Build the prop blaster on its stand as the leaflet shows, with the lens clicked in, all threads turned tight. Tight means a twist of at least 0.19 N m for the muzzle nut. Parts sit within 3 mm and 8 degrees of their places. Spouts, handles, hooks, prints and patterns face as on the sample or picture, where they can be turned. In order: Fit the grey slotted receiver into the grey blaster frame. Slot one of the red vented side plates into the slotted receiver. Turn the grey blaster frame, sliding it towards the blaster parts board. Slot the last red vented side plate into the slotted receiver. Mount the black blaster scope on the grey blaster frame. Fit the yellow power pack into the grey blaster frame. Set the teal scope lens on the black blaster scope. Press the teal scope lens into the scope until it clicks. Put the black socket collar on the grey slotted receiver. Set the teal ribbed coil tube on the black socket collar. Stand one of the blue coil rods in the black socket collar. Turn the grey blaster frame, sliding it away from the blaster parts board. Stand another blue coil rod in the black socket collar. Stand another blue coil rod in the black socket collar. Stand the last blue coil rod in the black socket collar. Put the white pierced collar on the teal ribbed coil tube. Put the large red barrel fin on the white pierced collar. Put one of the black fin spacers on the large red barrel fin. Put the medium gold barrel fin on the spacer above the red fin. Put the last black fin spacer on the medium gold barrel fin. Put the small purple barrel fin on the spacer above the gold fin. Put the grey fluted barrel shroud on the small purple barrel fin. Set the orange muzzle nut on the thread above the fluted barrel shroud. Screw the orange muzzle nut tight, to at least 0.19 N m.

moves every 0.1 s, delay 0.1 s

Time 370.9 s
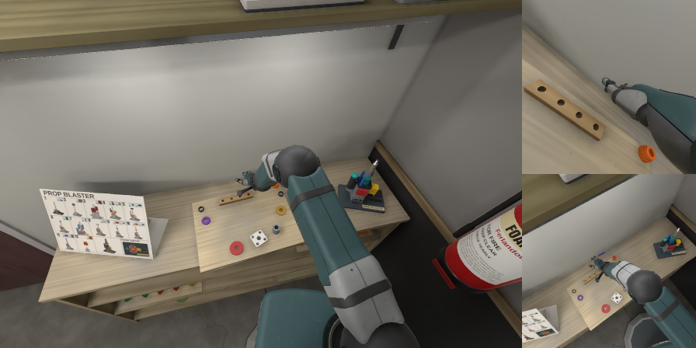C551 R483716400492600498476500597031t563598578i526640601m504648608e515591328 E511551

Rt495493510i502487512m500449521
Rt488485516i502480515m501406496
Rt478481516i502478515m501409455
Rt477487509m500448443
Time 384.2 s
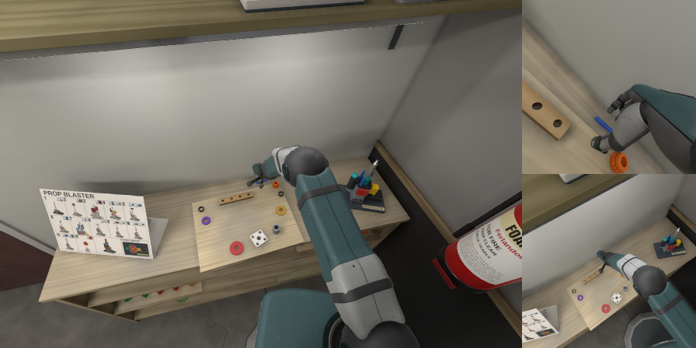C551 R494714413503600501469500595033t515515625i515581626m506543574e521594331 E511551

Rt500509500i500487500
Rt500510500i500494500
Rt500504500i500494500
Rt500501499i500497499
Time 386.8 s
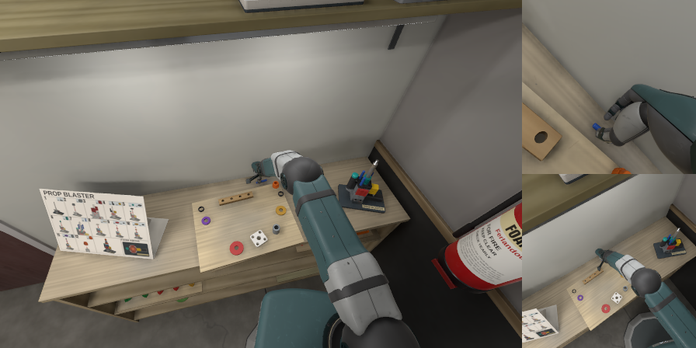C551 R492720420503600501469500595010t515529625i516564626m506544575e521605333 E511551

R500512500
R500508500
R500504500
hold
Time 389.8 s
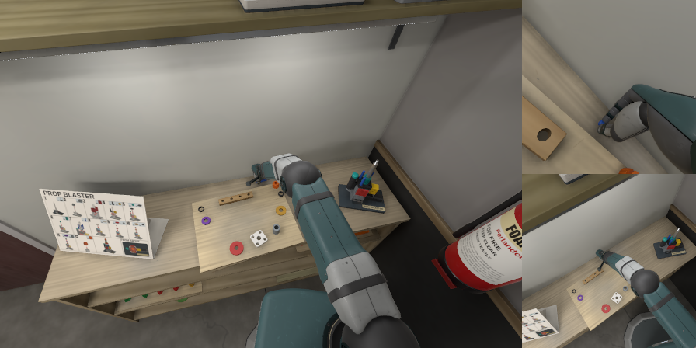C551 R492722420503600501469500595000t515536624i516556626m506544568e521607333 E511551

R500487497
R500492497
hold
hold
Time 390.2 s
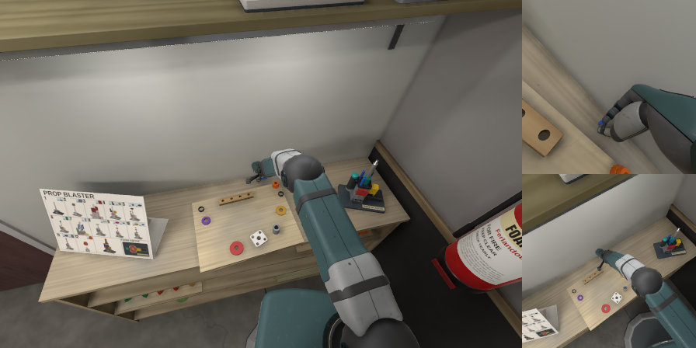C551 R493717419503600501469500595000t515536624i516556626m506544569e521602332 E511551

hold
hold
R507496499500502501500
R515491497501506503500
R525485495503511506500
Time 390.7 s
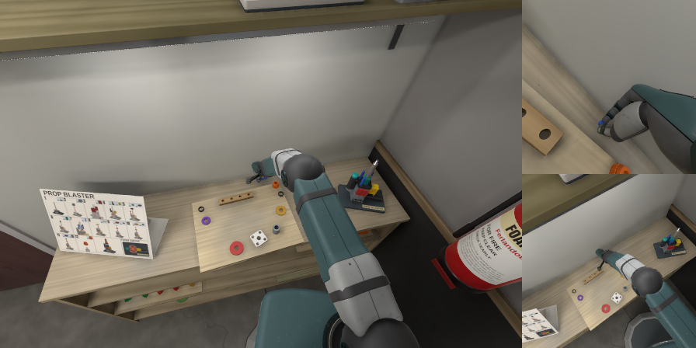C551 R494717418502600501470500595000t515536624i516556626m506544569e521601332 E511551

R535481492504515509500
R545477488505520512500
R554476485506523514500
R558476483508524515500
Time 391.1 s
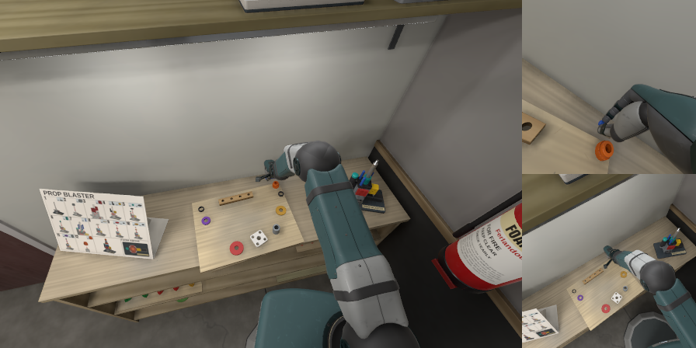C551 R507709415490599508492491599000t515536624i516556626m506544569e528589331 E511551

R560478481508525516500
R561480480509525516500
R560482480509524516500
R560482480510524516500
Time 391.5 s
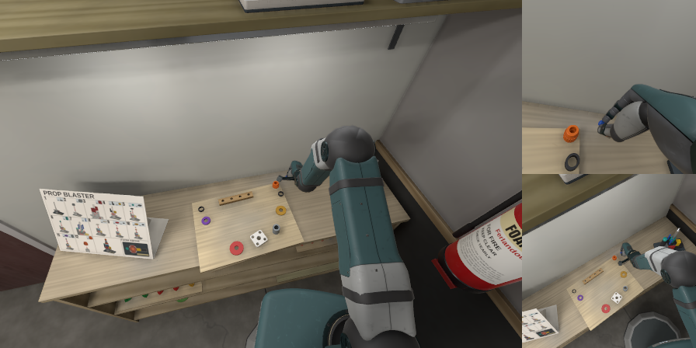C551 R531699408473593527530482594000t515536624i516556626m506544569e541577329 E511551

R560482480511524517500
R560483480512523517500
R560483480513523516500
R560483480514522516500
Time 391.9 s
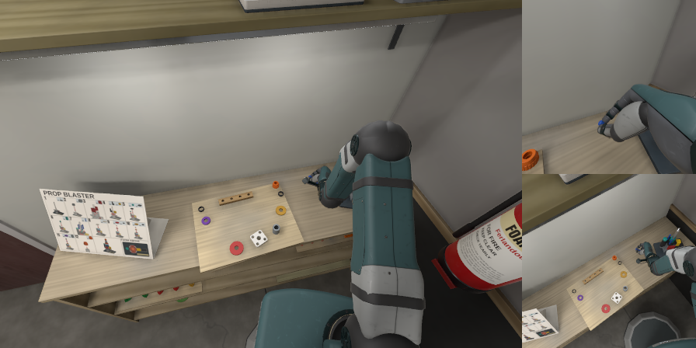C551 R555691400465578552565480574000t515536624i516556626m506544569e554573326 E511551

R559483479514521516500
R559484479515521516500
R559484480516520515500
R558485482517519515500
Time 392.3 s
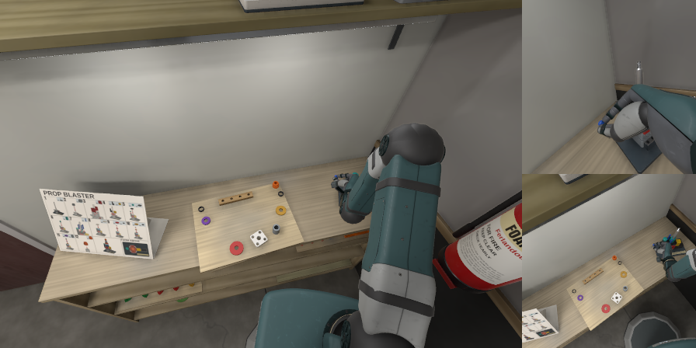C551 R579682392469557576588486546000t515536624i516556626m506544569e567572323 E511551

R556487484518518514500
R550493489517515513500
R542500494516512512500
R531507502514508510500
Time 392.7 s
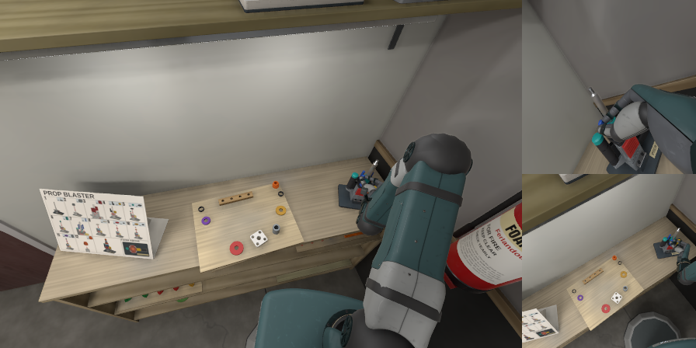C551 R602676387481530594598498520000t515536624i516556626m506544569e579576320 E511551

R522512507512505508500
R514513507508503505500
R508510504504502503500
R504506501502501501500
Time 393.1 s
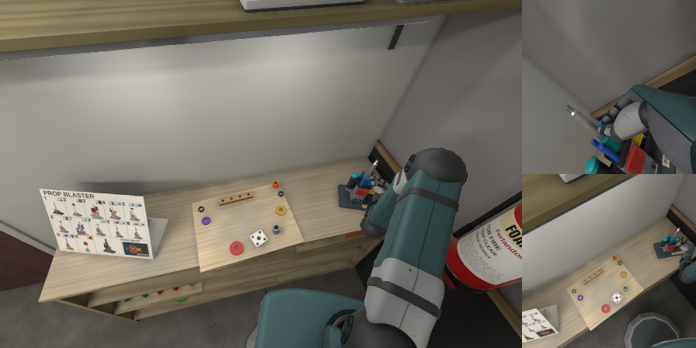C551 R612679389487511599599508512000t515536624i516556626m506544569e584587322 E511551

hold
hold
hold
hold
R500502500
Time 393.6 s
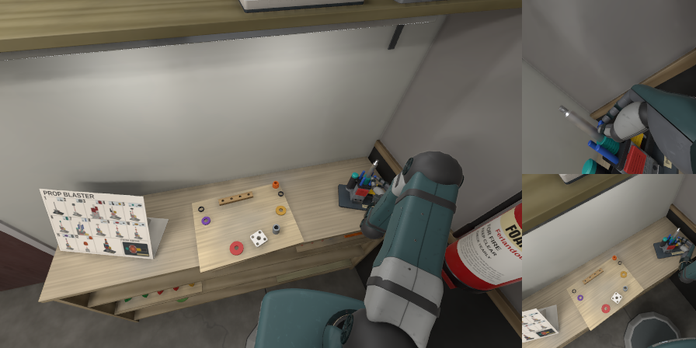C551 R613681389487509599599508512000t515536624i516556626m506544569e585589322 E511551

R501504500501500499500
R501505500502500499500
R501504500502500499500
R500503500
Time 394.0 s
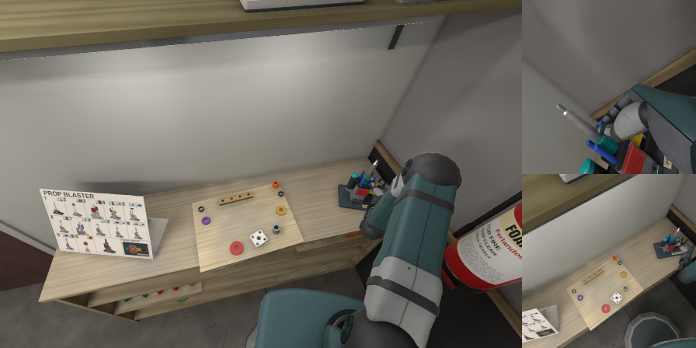C551 R614682389488507599599507512000t515536624i516556626m506544569e585592323 E511551

hold
Rt502507498
hold
hold
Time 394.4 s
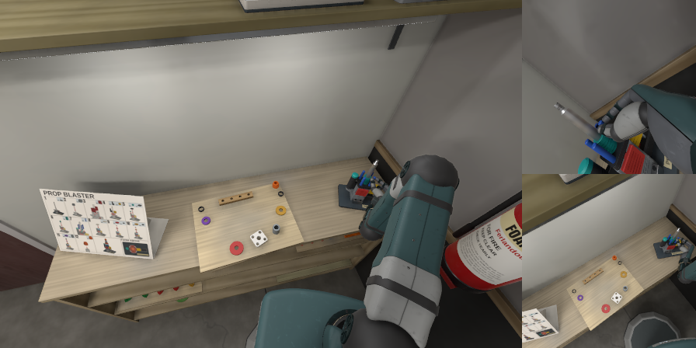C551 R614683389488507599599507512000t515536624i516556626m506544569e585593323 E511551

R501501499
R501502499
R501504499
R501504500
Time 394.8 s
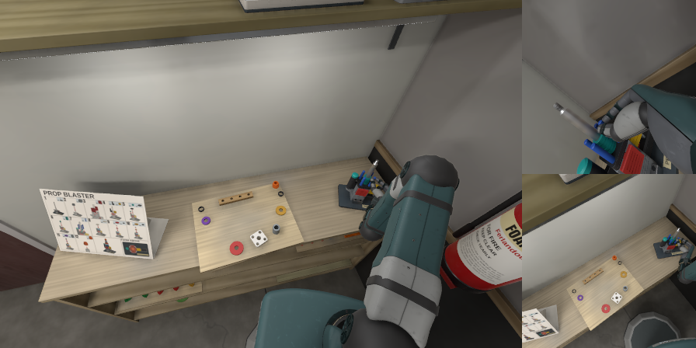C551 R614683389488507599599507512000t516536624i516556626m506544569e585593323 E511551

R501504500500500500500
R500504500
hold
hold
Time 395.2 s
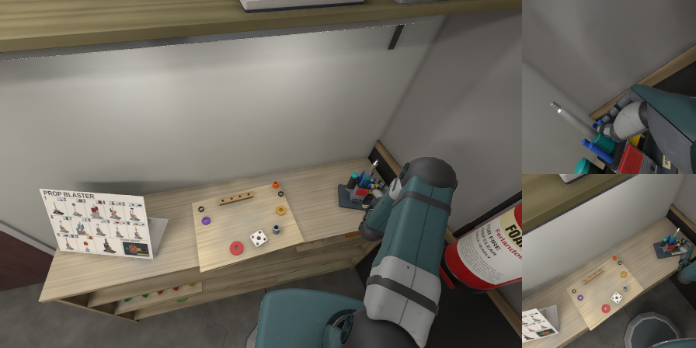C551 R614684389488506599599506512000t517536625i516556626m506544569e586595323 E511551

hold
R500503499
hold
Rt498507498
hold
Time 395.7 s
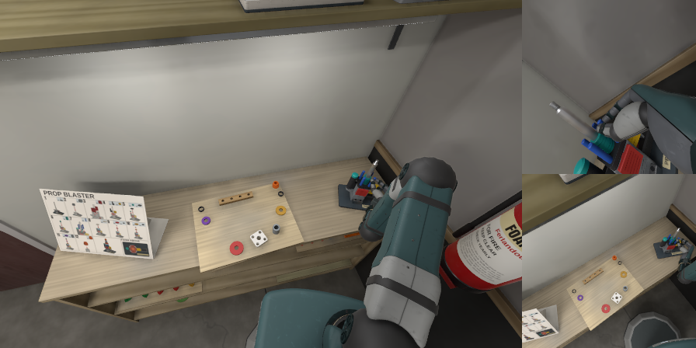C551 R614684389488506599599506512000t518536625i516556626m506544569e586595323 E511551

hold
R499500500
R499497500
hold
hold
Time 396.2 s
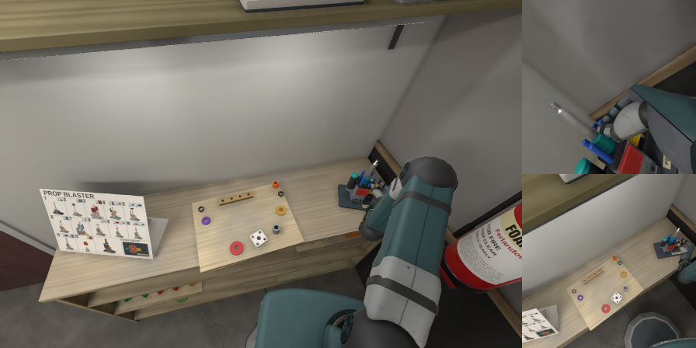C551 R614684389488507599599507512000t516536625i516556626m506544569e586594323 E511551

hold
hold
hold
R500498500
R500497500
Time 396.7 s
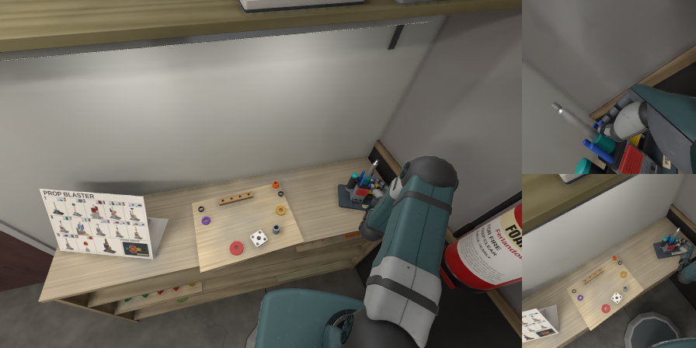C551 R614684389488507599599507512000t515536624i516556626m506544569e586594323 E511551

R501498500
R502499501
hold
hold
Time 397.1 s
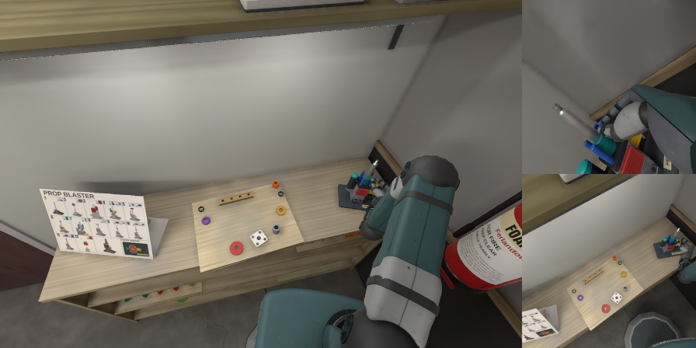C551 R615683389488507599599507512000t515536624i516556626m506544569e586593323 E511551

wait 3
R500501500
R500502500
R500503500
R500503500
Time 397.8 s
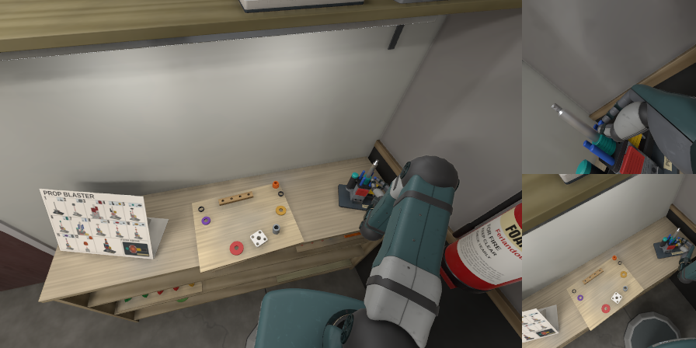C551 R615683389488507599599507511000t515536624i516556626m506544569e586593323 E511551

R500503500
R500503500
hold
hold
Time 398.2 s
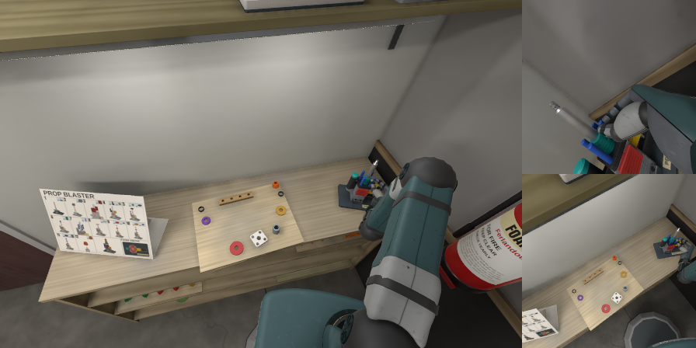C551 R615685389488507599599507512000t515536624i516556626m506544569e586595323 E511551

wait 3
R500502500
R500503500
hold
hold
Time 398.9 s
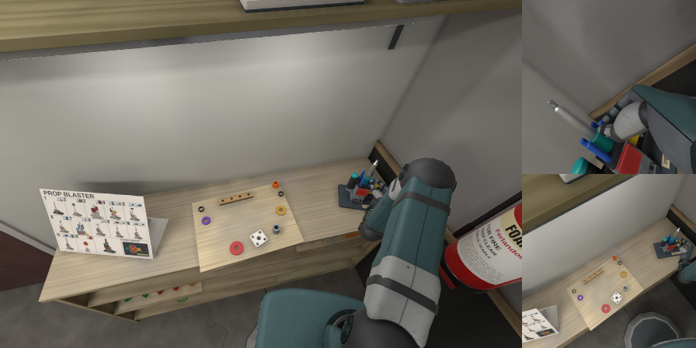C551 R615685389488507599599507512000t515536624i516556626m506544569e586595323 E511551

hold
R500500500
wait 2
Rt501504499i501497499
Rt499500500i500499500
Rt500498500i500502500
Rt500496500i499504500
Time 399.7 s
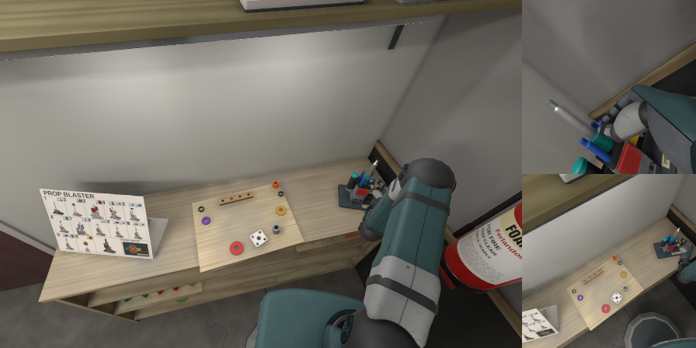C551 R615685389488507599599507512000t515535625i516557626m506544569e586596323 E511551

Rt500493499i499508499m500500501
Rt500495500i499506500m500500502
Rt500498500i500503500m500500502
Rm500500502
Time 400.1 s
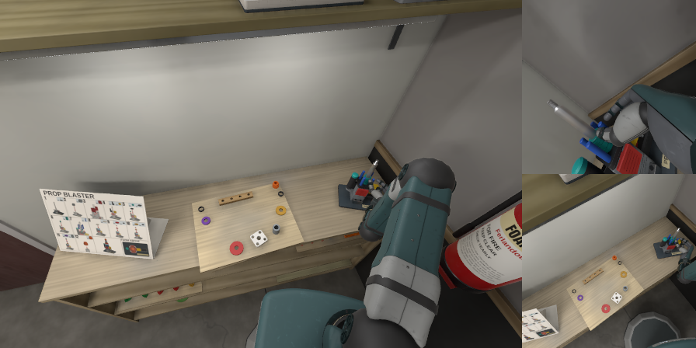C551 R615685389488507599599507512009t515529624i515564626m506544570e586596323 E511551

Rm500500502
Rm500500502
Rm500500502
Rm500500502
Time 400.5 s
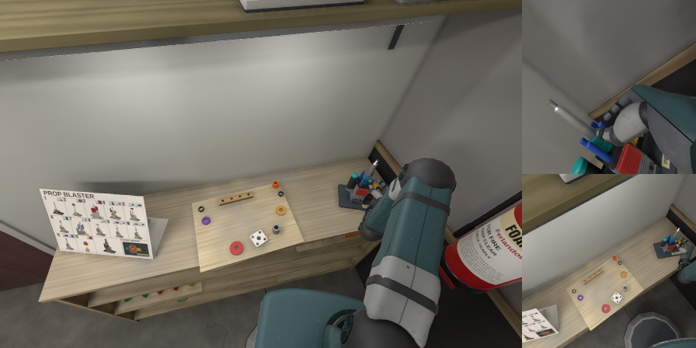C551 R615685389488507599599507512009t515530624i516564626m506544572e586596323 E511551

hold
hold
hold
hold
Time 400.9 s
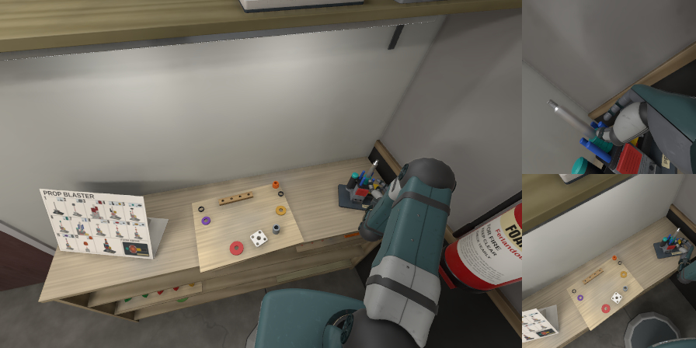C551 R615685389488507599599507512009t515530624i516564626m507544574e586596323 E511551

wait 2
R500500496
R501499491500501500500
R502497487500502500500
R502496485
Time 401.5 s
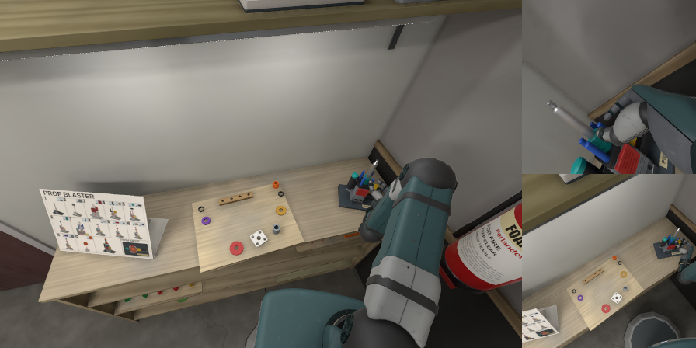C551 R615685388489507599599507511009t515530624i516564626m507544574e586595323 E511551

R501496486500502500500
R501497489
R500498493
hold
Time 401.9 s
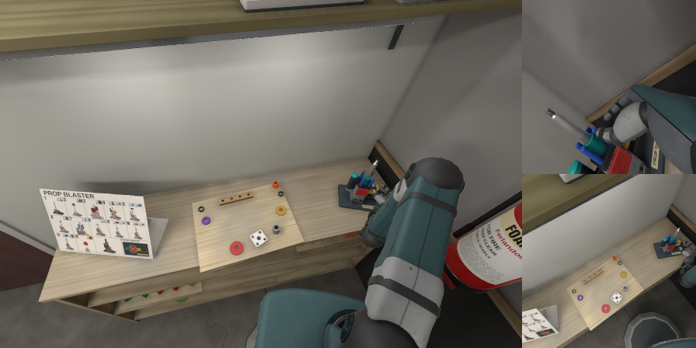C551 R615684382491507599599507509009t515530624i516564626m507544574e588593322 E511551

hold
hold
hold
R494501499498499499500t500489500i500511500
R485502498495497497500t500488500
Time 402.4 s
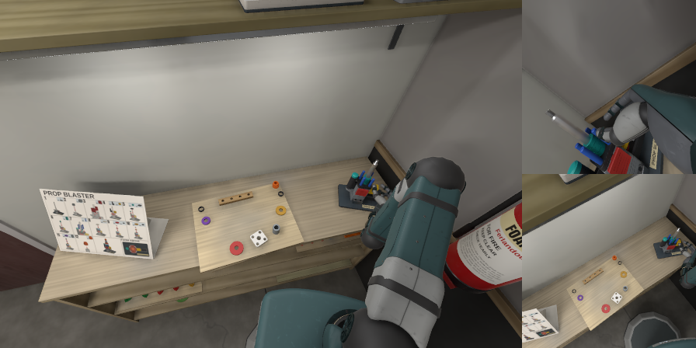C551 R615684381491507599599507508010t515530624i516564626m507544574e588593321 E511551

R473503497491495494500
R463505497487492492500t500496500
R452507499484489490500
R443508501482486488500
